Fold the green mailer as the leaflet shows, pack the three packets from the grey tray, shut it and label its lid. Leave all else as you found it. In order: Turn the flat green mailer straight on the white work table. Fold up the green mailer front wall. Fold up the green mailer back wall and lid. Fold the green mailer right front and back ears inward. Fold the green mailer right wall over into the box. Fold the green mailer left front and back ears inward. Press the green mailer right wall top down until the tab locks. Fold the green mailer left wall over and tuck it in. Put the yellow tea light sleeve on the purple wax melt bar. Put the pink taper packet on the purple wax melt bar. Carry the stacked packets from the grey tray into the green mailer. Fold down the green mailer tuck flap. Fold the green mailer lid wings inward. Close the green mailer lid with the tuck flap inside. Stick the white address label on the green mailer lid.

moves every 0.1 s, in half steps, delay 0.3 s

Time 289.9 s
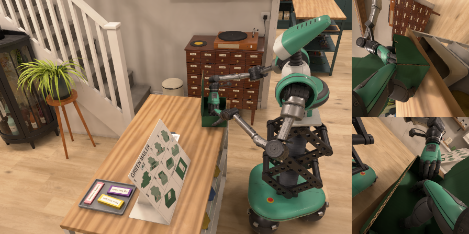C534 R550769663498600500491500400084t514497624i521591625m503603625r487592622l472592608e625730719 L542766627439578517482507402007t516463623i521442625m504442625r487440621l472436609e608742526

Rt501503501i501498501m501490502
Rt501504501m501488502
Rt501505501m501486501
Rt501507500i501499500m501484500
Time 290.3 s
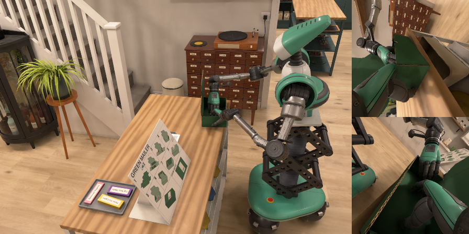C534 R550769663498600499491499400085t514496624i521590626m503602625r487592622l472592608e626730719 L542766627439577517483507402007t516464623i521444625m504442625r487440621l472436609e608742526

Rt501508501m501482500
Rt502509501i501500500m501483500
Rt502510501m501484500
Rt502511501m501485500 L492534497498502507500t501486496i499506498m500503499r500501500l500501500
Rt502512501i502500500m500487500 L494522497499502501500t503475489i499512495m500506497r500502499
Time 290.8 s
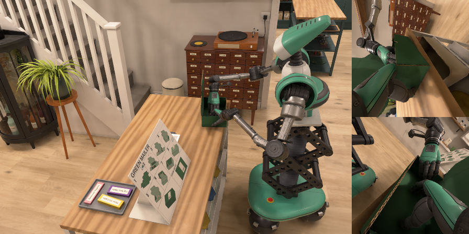C534 R550769663498600499491499400082t514496624i521590626m504596625r487592622l472592608e626730719 L542766627439578517483507402007t515464623i521444625m504442625r487440621l472436609e608743527

Rt502513501 L496510498499500496500t504469485i499516493m500508497r500503499l500502500
Rt502513501 L497498500499500493500
Rt501513501m500494501 L500490500499502493500t502485494i499508497m500504498r500501500
Rm500497502 L503486500500502492500t500501501i499500500m500500499r500499500l500499500
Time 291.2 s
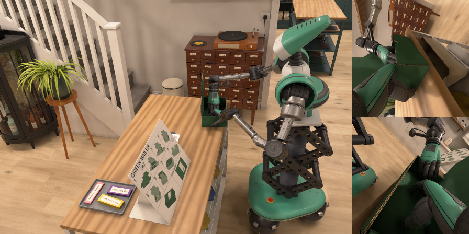C534 R550769663498600500491500400076t515498624i521591625m504588624r487592622l472592608e625730719 L543766627441579516483507402004t515463623i521444625m504443624r487442620l472437609e608742527

R506538503t500512501m500498502 L503484500499502487500t500502500i499500499m500499499l500498500
R506536503i500499501m500500502 L501486501494500479500t500502500i500499500m500499500r500498500l500497500
R506532503t499510501m500501502 L499496501490498471500t500502500i500499500m500498500r500497500l500496500
R503528503i500498501m500502502 L497498503490498468500t500503500i500498500m500498500r500497500l500496500
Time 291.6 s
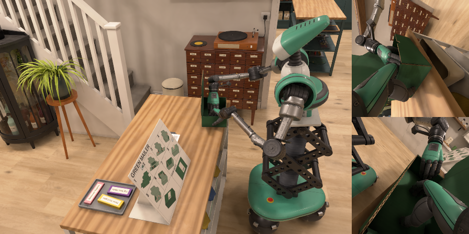C534 R550769663499600501491500400071t517502624i522592625m505585624r487592622l472592608e625730719 L543766627446583515483507402006t515463623i521442625m504442625r487441621l472438609e606742527

R504526502t499506500i500498500m500503502 L497498503490498468500t500509500i500491500m500491500r500492500l500492500
R504522502t499504500m500504502 L500496503488498467500t500509501i500491500r500493501l500495500
R504520502t498502500m500505502 L500498503488498467500l500497500
Rt499501500i500498500m500506502 L500498503488498467500r500498501
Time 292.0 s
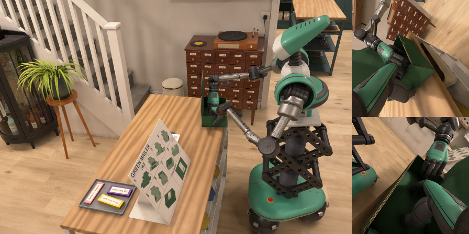C534 R550769664499600501491501400067t516507625i522592626m504586625r487592622l472592608e625730719 L544764627463593509485504401013t515467623i521440625m504439625r487437621l473433609e600741531

Rt499499499m500507501 L499500501490496468500t500502500i500499500m500499500
Rt499498499m500508501 L499498501490496468500r500499500
Rt499497499i499499500m500509501 L500500503492498474500
Rt499496500m500509502 L499500501495500486500
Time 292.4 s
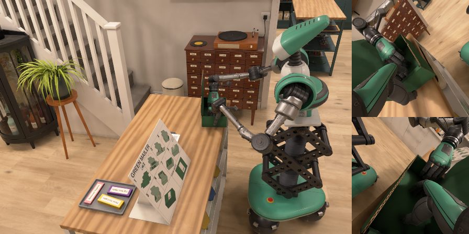C534 R550769664499600501491501400065t516508625i522591625m504586625r487592622l472592608e625730719 L545763627485599501486499401028t515475624i521431625m504432625r487431622l473428609e593739537

Rt499496500m500510502
Rt499496500m500511502
Rt499496500m501512502
Rt500498500
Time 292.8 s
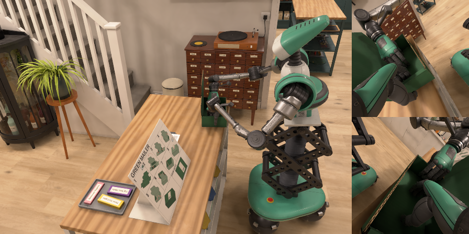C534 R550769664499600501491501400069t515506624i521591625m504587625r487592622l472592608e626730719 L546763627499600496487496401030t515476624i521431625m504431625r487430622l473428609e589738542

Rm501513501
Rm500514501 L499504499
hold
Rm500514501
Rm500515501
hold
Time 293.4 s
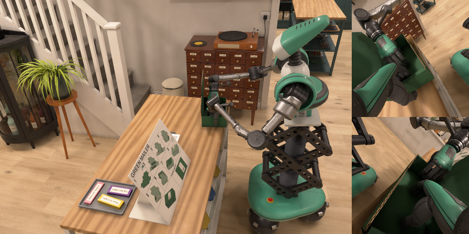C534 R550769664499600501491500400073t514502624i521592625m504588625r487592622l472592608e626730719 L546763627499600496487496401030t515476624i521431625m504431625r487430622l473428609e589738542

Rt501501500m500514501
R503512497m500512502 Lt500497500i500502500m500502500r500503500l500503500
R503478497 L499502499t500495500i500504500m500504500r500505500l500505500
R506436497m500508501 L500502497i500504500r500505500l500505500
